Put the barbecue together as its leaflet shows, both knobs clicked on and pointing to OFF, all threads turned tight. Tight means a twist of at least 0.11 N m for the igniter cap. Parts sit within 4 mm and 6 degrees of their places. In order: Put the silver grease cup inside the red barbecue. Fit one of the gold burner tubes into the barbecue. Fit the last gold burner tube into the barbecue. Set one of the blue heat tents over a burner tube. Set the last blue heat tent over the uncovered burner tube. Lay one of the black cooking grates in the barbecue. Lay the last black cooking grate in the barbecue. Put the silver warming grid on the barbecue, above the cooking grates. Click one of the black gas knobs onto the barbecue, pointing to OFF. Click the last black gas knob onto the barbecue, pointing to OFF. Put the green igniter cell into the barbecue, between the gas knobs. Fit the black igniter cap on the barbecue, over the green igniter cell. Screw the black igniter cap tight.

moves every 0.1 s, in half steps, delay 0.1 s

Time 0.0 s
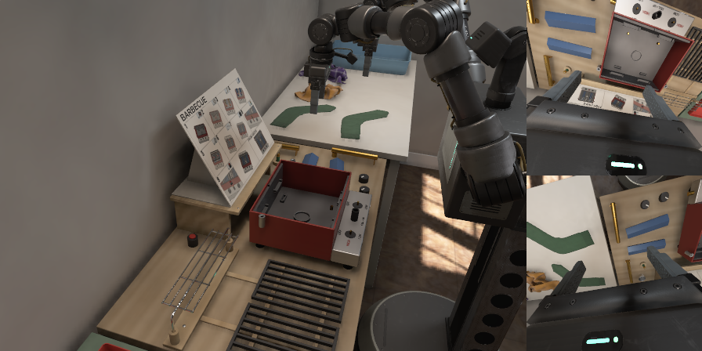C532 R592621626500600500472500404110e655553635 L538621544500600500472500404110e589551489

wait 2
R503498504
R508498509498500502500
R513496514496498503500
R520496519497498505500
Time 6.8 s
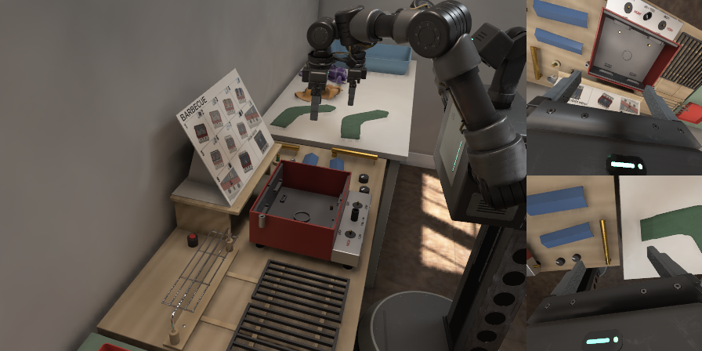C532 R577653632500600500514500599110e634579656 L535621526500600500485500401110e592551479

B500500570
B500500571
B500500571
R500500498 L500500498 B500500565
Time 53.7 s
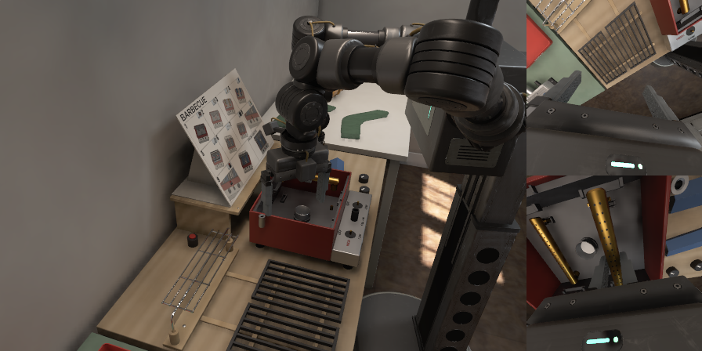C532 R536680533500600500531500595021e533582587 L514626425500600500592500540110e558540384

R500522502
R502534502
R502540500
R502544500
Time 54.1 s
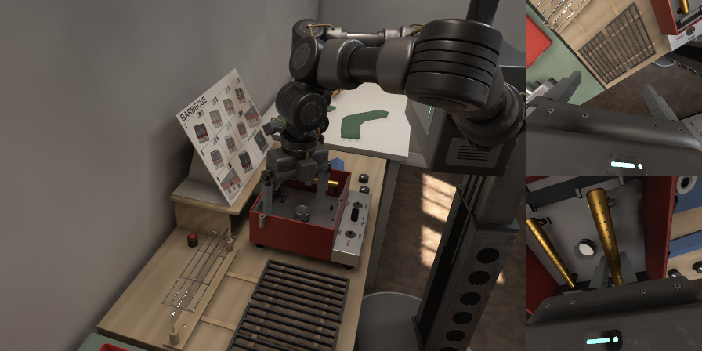C532 R536685534500600500531500595021e532587587 L514626425500600500592500540110e558540384

R502544500
R502542502e501530494
R500540502e501524494
R500532500500502500500
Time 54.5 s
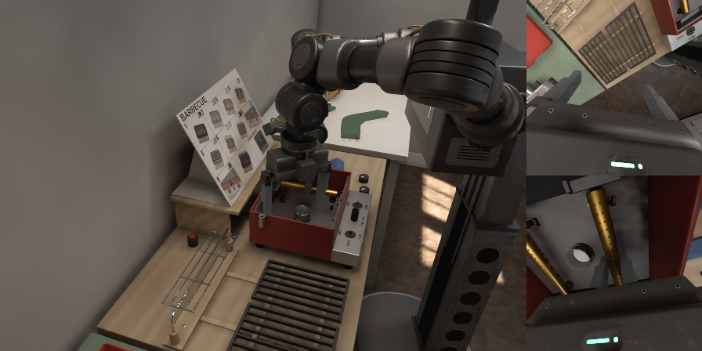C532 R536694534500600500531500595021e533594585 L514627425500600500592500540110e558540384

R502524500
R500518500
R500518500
hold
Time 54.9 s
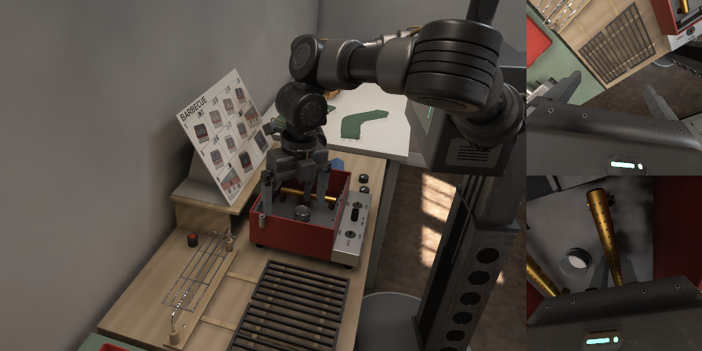C532 R536699534500600500532500595021e533597585 L514626425500600500592500540110e558540384

hold
hold
R500502502500500500515
hold
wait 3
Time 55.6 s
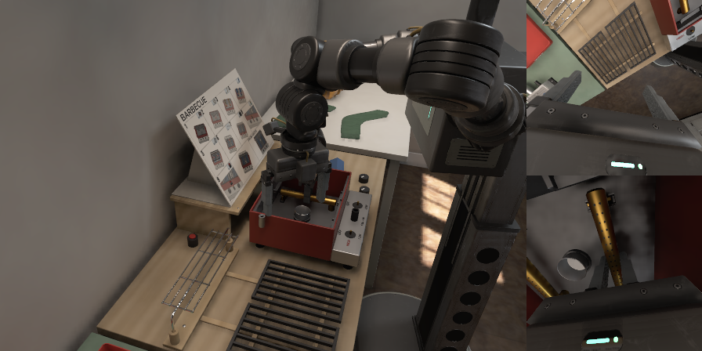C532 R536700534500600500532500595021e533598585 L514626425500600500592500540110e558540384

hold
R500500500
hold
R502496500
R502490500
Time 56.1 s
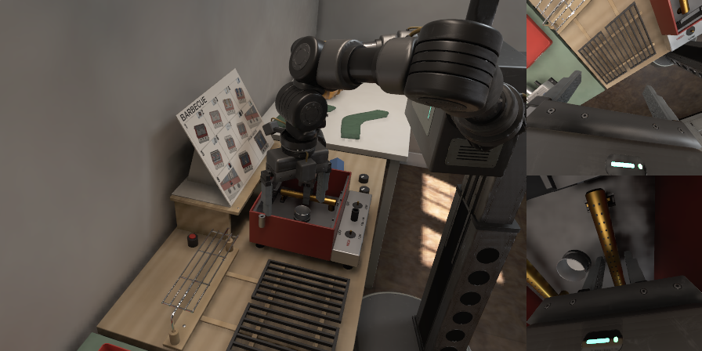C532 R536700534500600500532500595036e533598585 L514626425500600500592500540110e558540384

R500478500
R500466500
R500446500
R500422500
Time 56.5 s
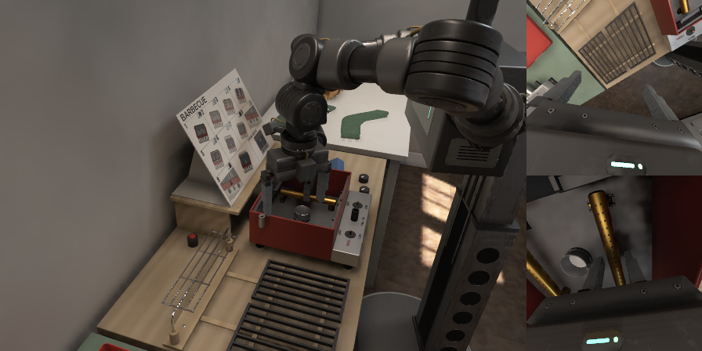C532 R536695534500600500532500595036e533593586 L514626425500600500592500540110e558540384

R501406504500502500540
R502404510500506500500
R503424530500518500500
R505456558500536500500e513460561
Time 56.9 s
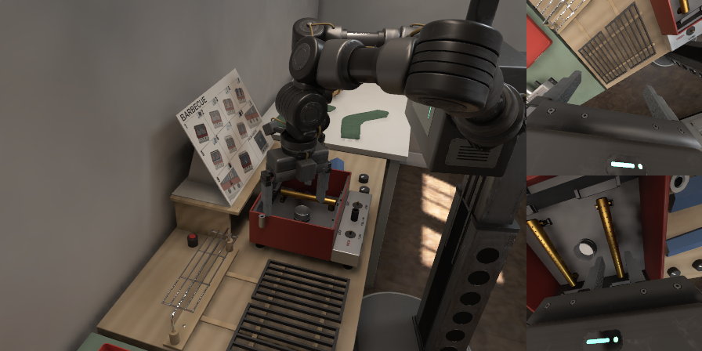C532 R536677535500600500535501594047e533579591 L514626425500600500592500540110e558540384

R508482588500552498500
R508496608500566498500
R509506616500572500500
R511516616502574500500
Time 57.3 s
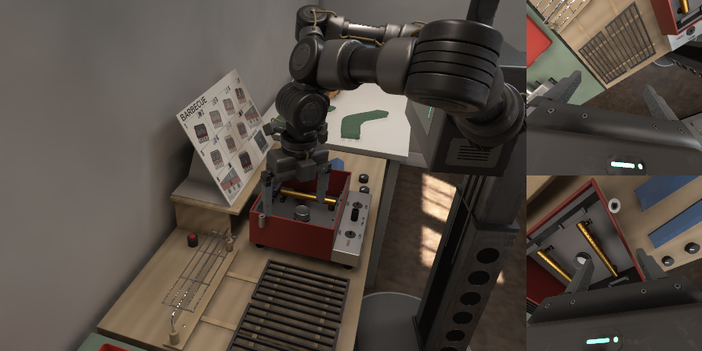C532 R538673553500600499567501574076e539578611 L514627425500600500592500540110e558540384

R511526612502574500500e548516605
R510536610500574500500
R510546608500574500500
R509554606500572500500
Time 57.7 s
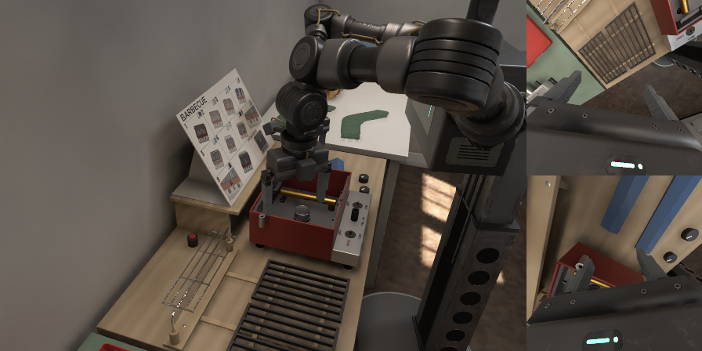C532 R540679575500600500595500531076e550583631 L514626425500600500592500540110e557540384

R508556598500570500500
R508552588500564500500
R507542572502552500500
R505528548502534500500
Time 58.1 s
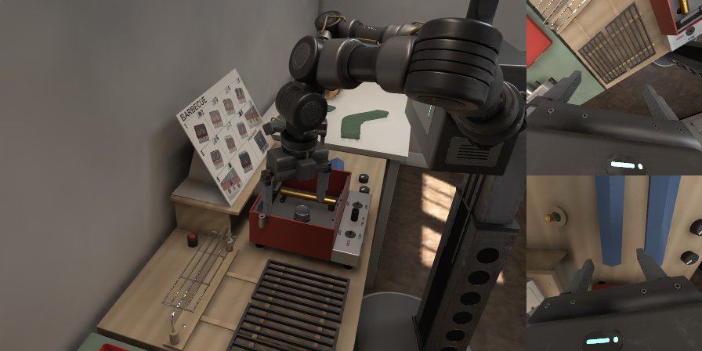C532 R542690595500600500599500484076e562591645 L514626425500600500592500540110e557540384

R500514524500518500500e515500516
R500506510500508500500e505498505
hold
hold
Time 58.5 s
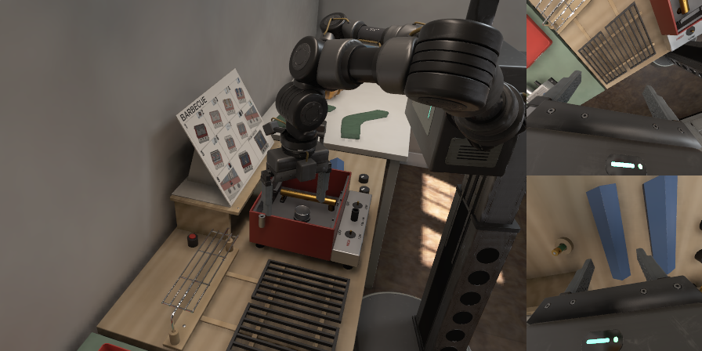C532 R542693600500600500596500472076e564591647 L514626425500600500592500540110e558540384

hold
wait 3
R500512500
R500528500
R500552500
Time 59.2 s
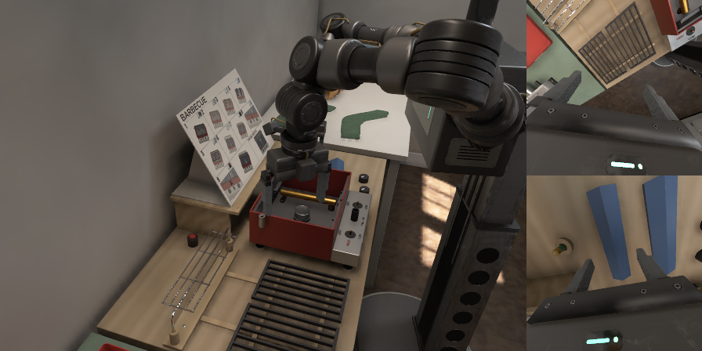C532 R542694600500600500596500472076e564593646 L514626425500600500592500540110e558540384

R500570502
R500572502
R500562500
R500546500
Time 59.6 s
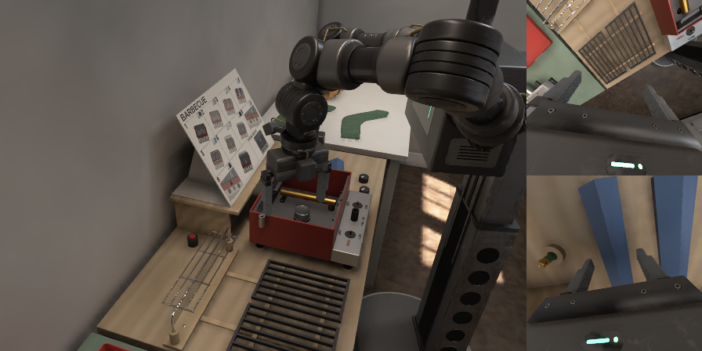C532 R542707600501600500596500472076e563602644 L514626425500600500592500540110e558540384

R500530500e497514494
R500514500
hold
hold
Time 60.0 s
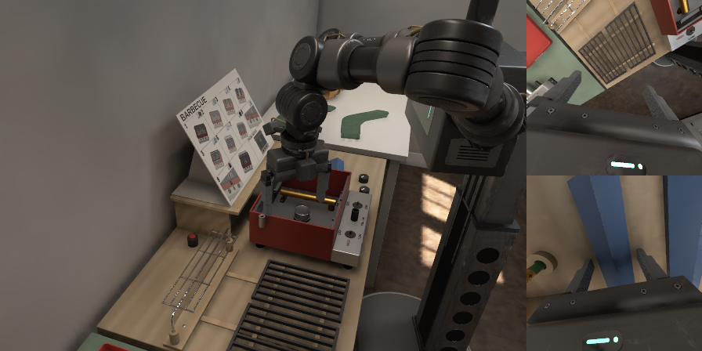C532 R542713600500600500596500472076e562604643 L514626425500600500592500540110e558540384

R502498500500500500468
hold
R500500500
hold
hold
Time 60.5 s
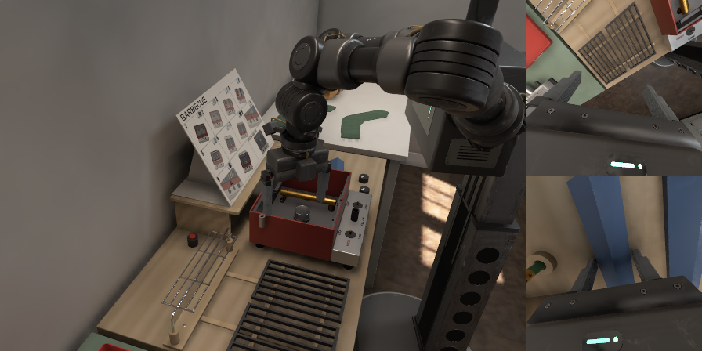C532 R542713600500600500596500472056e562604643 L514626425500600500592500540110e558540384

hold
R500498500
R500492500
R500480500
R500456500
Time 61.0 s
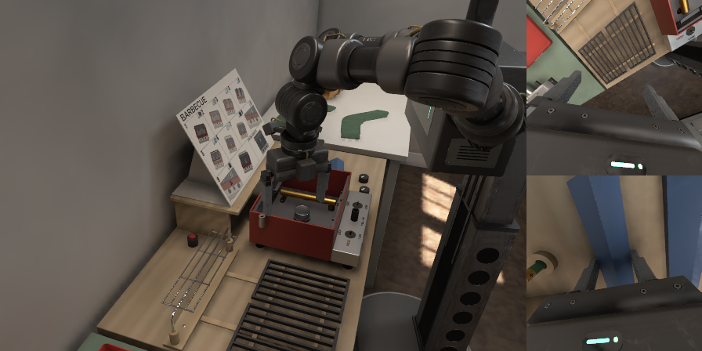C532 R542711600500600500596500472055e562603643 L514626425500600500592500540110e558540384

R500428500
R499396496500498500500
R500378488500494500500e502420512
R498376466500484500500e484414491 Le500500500
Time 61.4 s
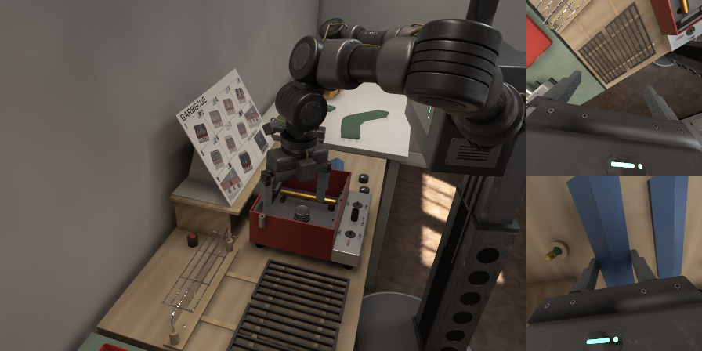C532 R542692599500600500596500474055e564592646 L514626425500600500592500540110e558540384

R497386440500472500500e465420466
R493406410500460498500
R491424388500450498500
R487450376502444500500
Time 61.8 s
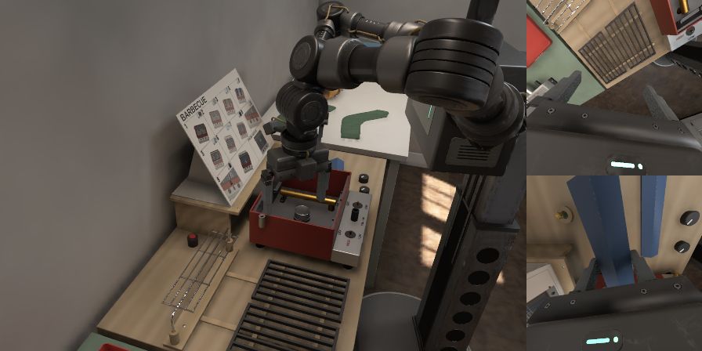C532 R541673583500600500600500498055e554578636 L514626425500600500592500540110e558540384

R484468369500440500500e422472378
R480486368500442500500e429486371
R477498366500444500500e438498373
R473508367498444500500e449506367
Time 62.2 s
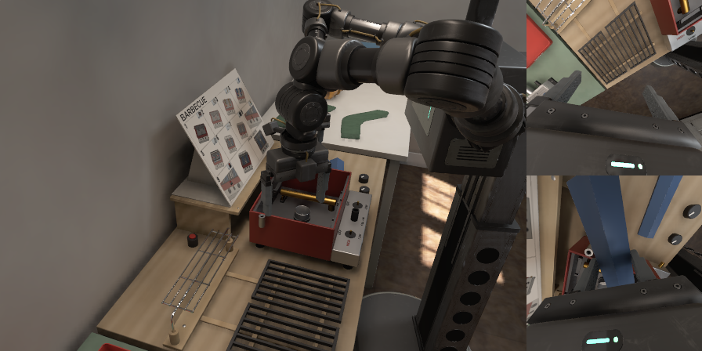C532 R537669556500600501592500538055e539575611 L514626425500600500592500540110e558540384

R473512367498444500500
R471512367498444500500
R473510367500444500500
R474510369500444500500
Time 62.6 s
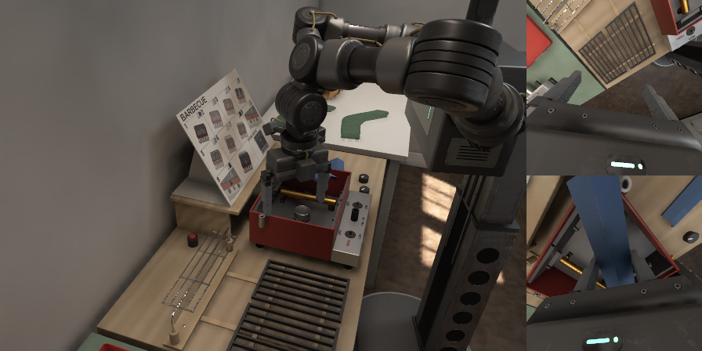C532 R531672530501600500571499571055e533577584 L514626425500600500592500540110e558540384

R474510371498446502500e499504372
R475510376498450502500e508500377
R478510390498454502500e514504388
R483506418498466500500e515500416
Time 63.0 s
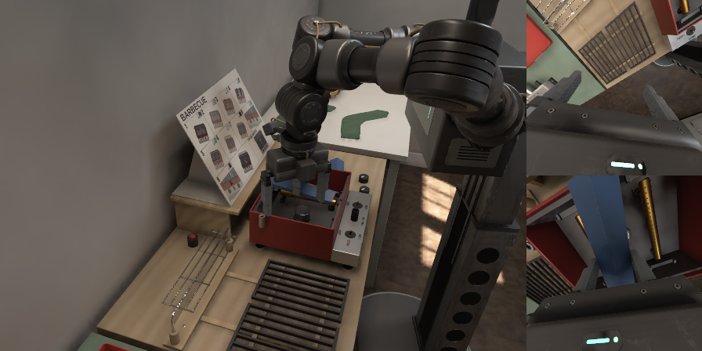C532 R526674505500600500541500591055e534578559 L514627425500600500592500540110e558540384

R489504449498478500500e512502445
R492500477500490500500
hold
hold
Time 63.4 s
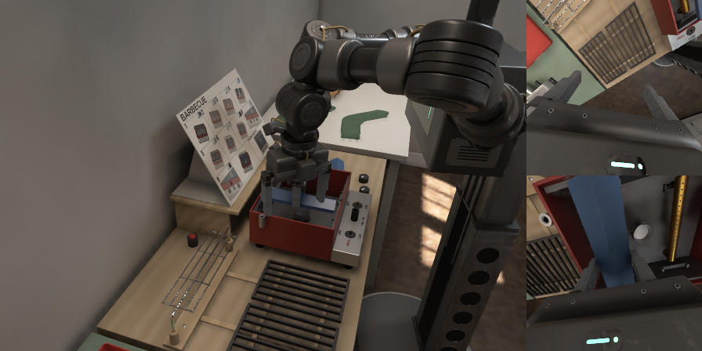C532 R524674497500600500531500595055e535578551 L514626425500600500592500540110e558540384

hold
hold
hold
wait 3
R502510502
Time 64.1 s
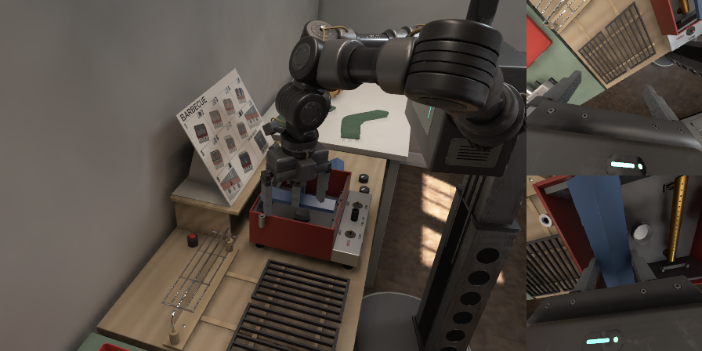C532 R524675498500600500532500595055e535578551 L514626425500600500592500540110e558540384

R502524502
R502540500
R500546500498500502500
R500550500
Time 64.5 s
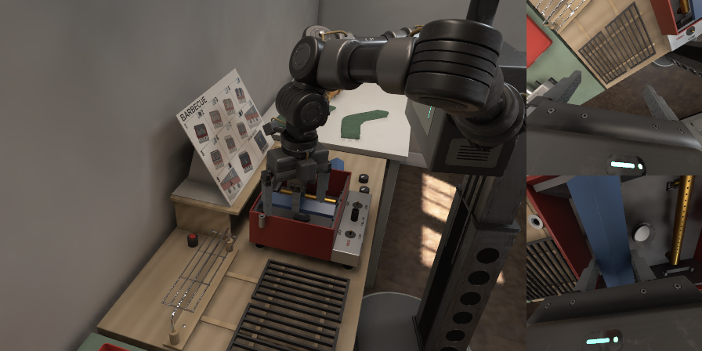C532 R525682498500600500532500595055e535583551 L514626425500600500592500540110e558540384

R498548502
R500538500
R500528500
R502522500
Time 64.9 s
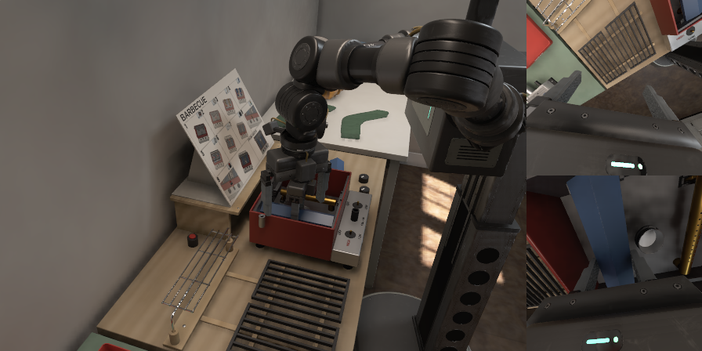C532 R524690498500600500532500595055e535589550 L514626425500600500592500540110e558540384

R502518500
hold
hold
R500502500
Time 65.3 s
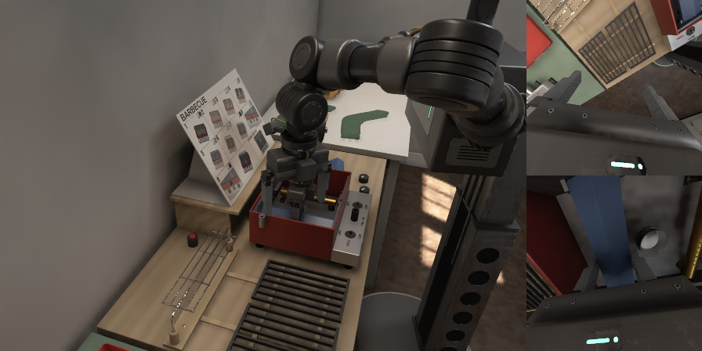C532 R525692498500600500532500595055e536591549 L514626425500600500592500540110e558540384

hold
hold
R500500500
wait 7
R500500500500500500515
hold
hold
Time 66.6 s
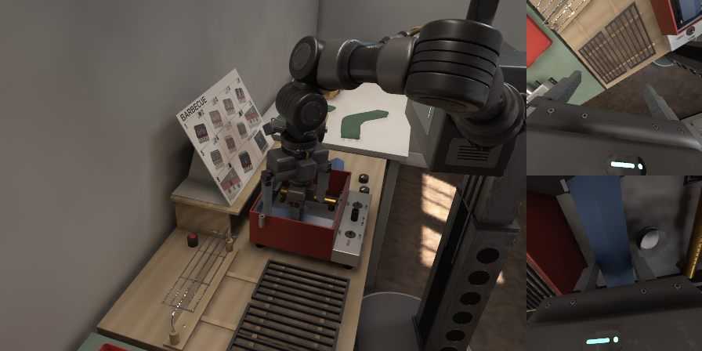C532 R525692498500600500532500595064e536591549 L514626425500600500592500540110e558540384

hold
R500496502
R500480502
R500458502
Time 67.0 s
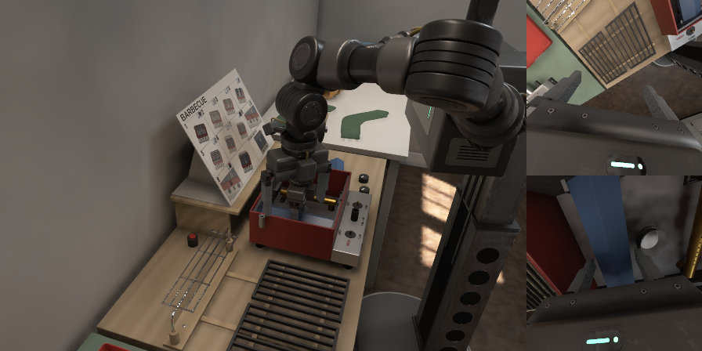C532 R525691498500600500532500595070e535590550 L514626425500600500592500540110e558540384

R504432509500504500500
R511418524500510500506
R523422557500522500500
R536442587500534500500
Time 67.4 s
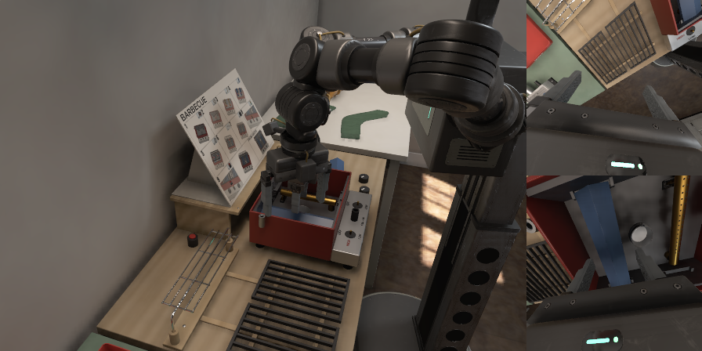C532 R527676503499600500539500592076e534580558 L514627424500600500592500540110e558540384

R545466610500542498500e490476610
R549482621500546498500e495486617
R552490625500550498500e502492622
R553492622500550498500
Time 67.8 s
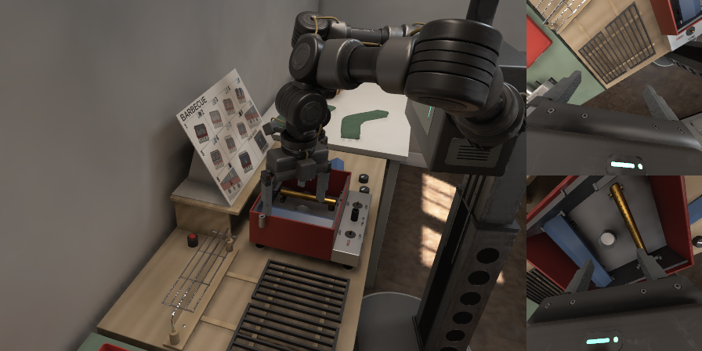C532 R536671526499600499565501576076e533576581 L514626425500600500592500540110e557540384

R554496624502550498500
R554502624502550500500
R555514622502552500500
R559524619500552498500
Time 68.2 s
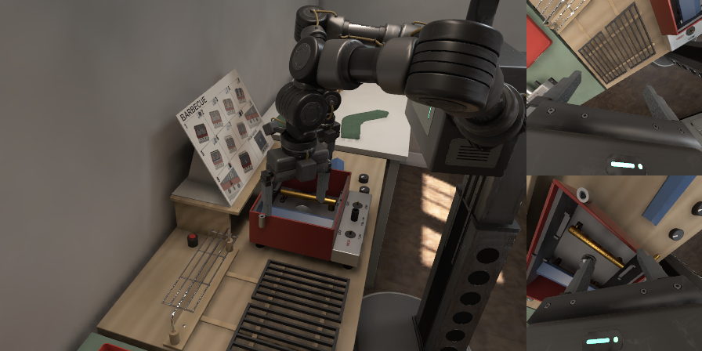C532 R547671550499600500587501549076e537577605 L514626425500600500592500540110e558540384

R560536615500552498500e542530608
R559544609500552498500
R558554605502552498500
R557560597502550500500
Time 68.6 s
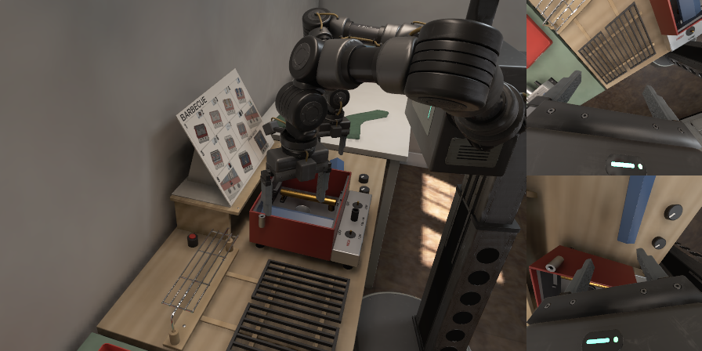C532 R558680573500600499599500514076e547585627 L514626425500600500592500540110e558540384

R555564587500546500500
R548560574500540500500
R535546555500528500500
R520528533502518500500
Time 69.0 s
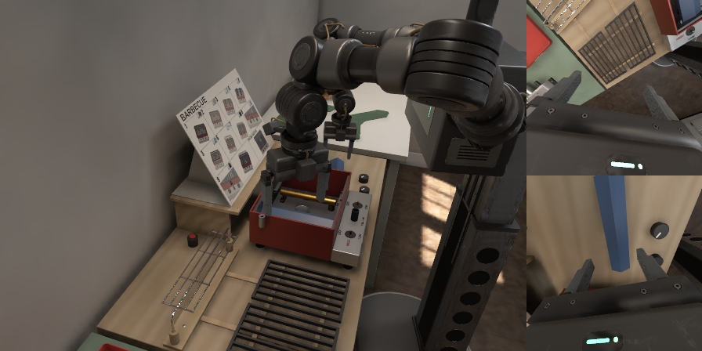C532 R568691588500600499599500486076e561597643 L514626425500600500592500540110e558540384

R509512515
R503504504
hold
hold
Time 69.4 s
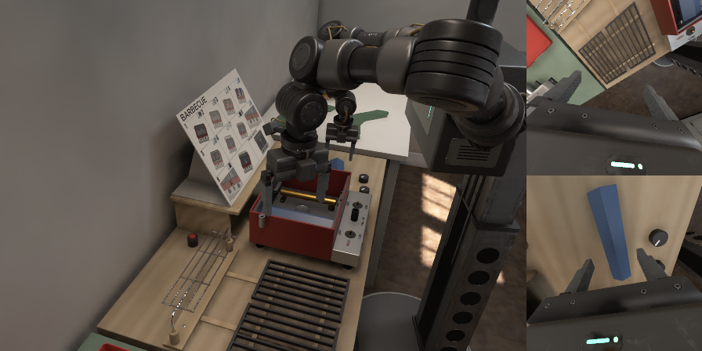C532 R569693590500600500599500483076e563598645 L514627425500600500592500540110e558540384

hold
hold
hold
hold
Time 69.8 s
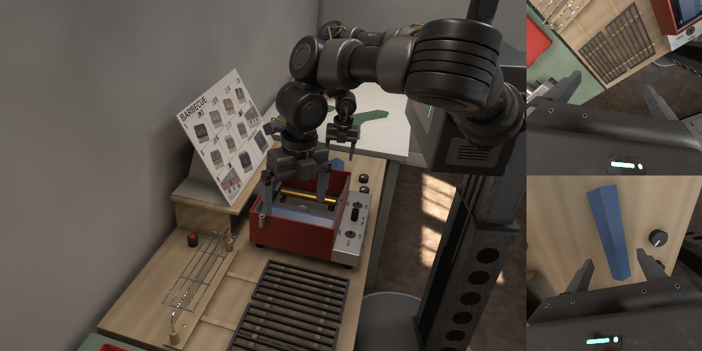C532 R569693590500600500599500483076e563598645 L514626425500600500592500540110e558540384

R500512500
R500526500
R500552502e507534503
R500568502
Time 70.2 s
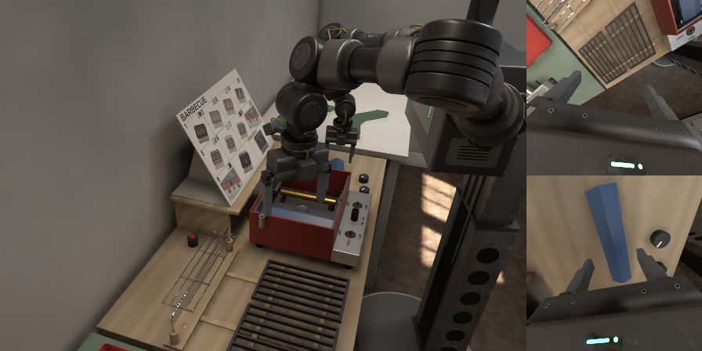C532 R569698590500600500599500483076e563602645 L514626425500600500592500540110e558540384

R500572502
R500564500
R500546500
R500528500
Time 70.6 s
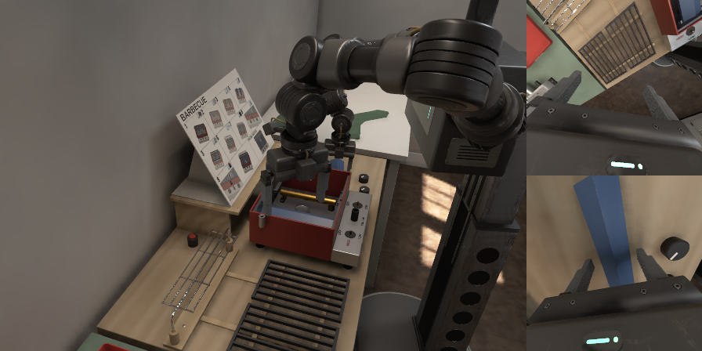C532 R569711590500600501599500483076e566611644 L514626425500600500592500540110e558540384

R500512500
hold
hold
hold
R500500500498500500468
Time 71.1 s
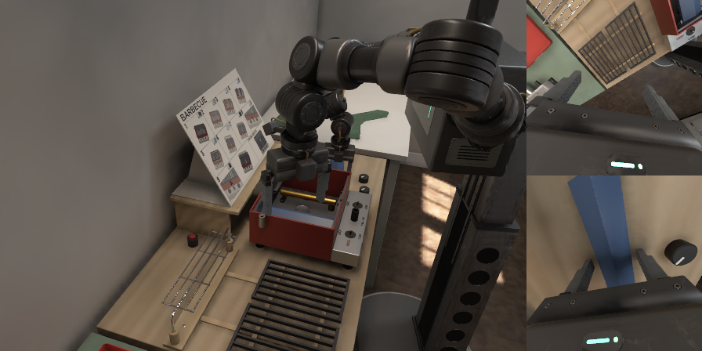C532 R569713590500600500599500483076e566612644 L514626425500600500592500540110e558540384

hold
R500500500500500500500
hold
hold
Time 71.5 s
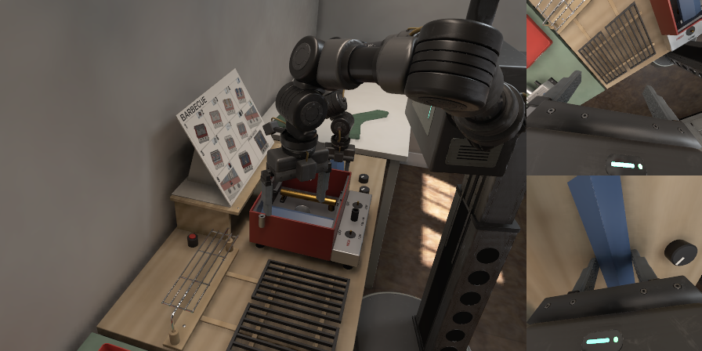C532 R569713590500600500599500483056e567612644 L514626425500600500592500540110e558540384

hold
R502496500
R502488500
R500470500
R500446500
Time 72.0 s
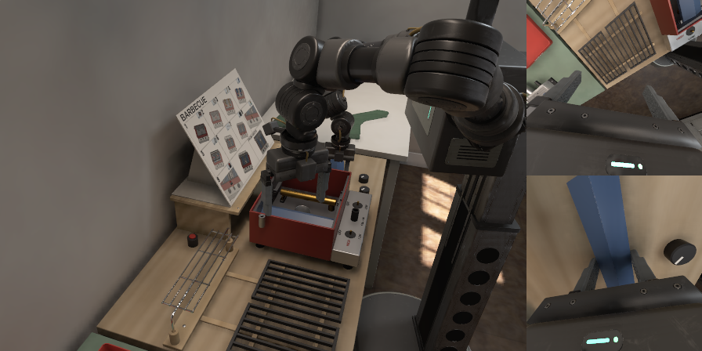C532 R569711590500600500599500483055e566611645 L514626425500600500592500540110e558540384

R500420500e482438503
R500396500
R494384491500494500500
R483384477500482500500e460398473
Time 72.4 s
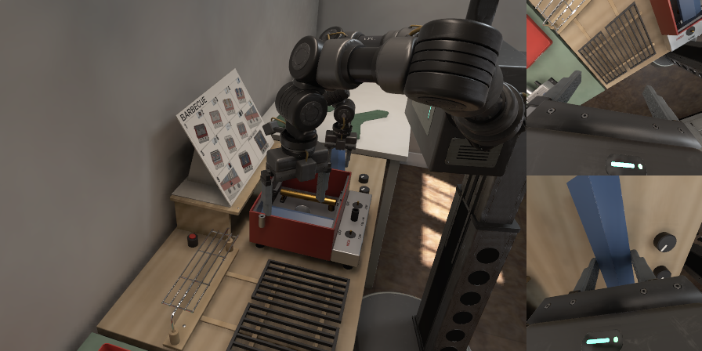C532 R569694590499600500599500483055e563596645 L514626425500600500592500540110e558540384

R467398455502462500500e441392444
R449420434502444500500e430408419 Le498500500
R439448414502432500500e430442407
R439472401500426498500e435466402
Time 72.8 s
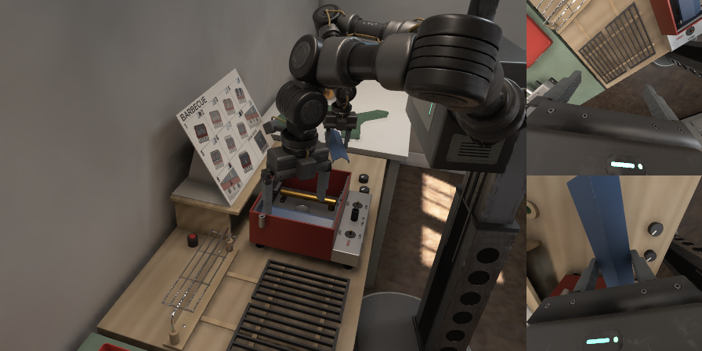C532 R561676580499600500599501512055e550579631 L514627425500600500592500540110e557541384

R440484397500426500500
R442496393498426500500
R445504390498426500500
R445504388500426500500
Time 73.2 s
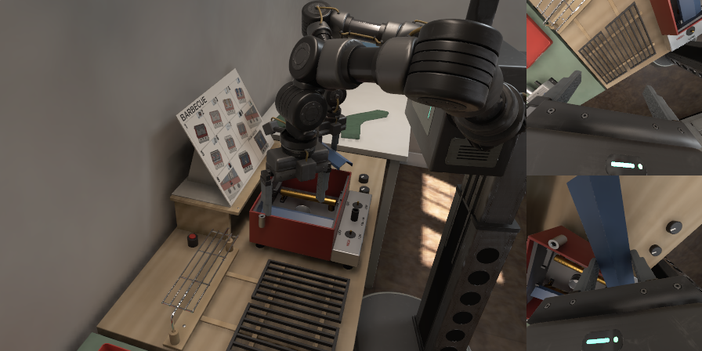C532 R549673559500600500580500560055e539577610 L514626425500600500592500540110e557540384

R448504394500430502500e468502394
R452504403498436502500e478498404
R461502424498448500500
R474500448498464500500
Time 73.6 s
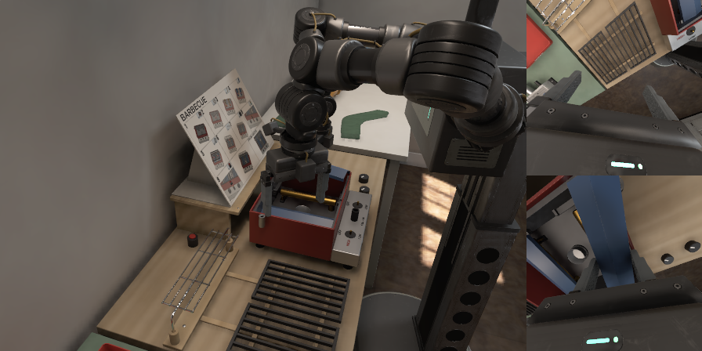C532 R539674538500600500544500590055e533577591 L514627424500600500592500540110e558540384

R485500474498480500500
R494500491
R500500498500498500500
hold
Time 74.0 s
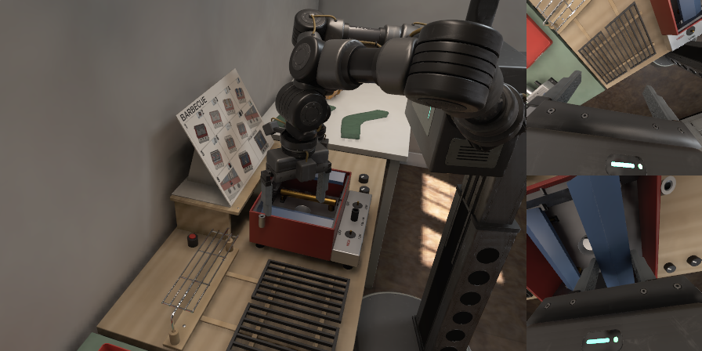C532 R536674533500600499532500595055e533578587 L514626425500600500592500540110e558540384

hold
hold
R500498502
hold
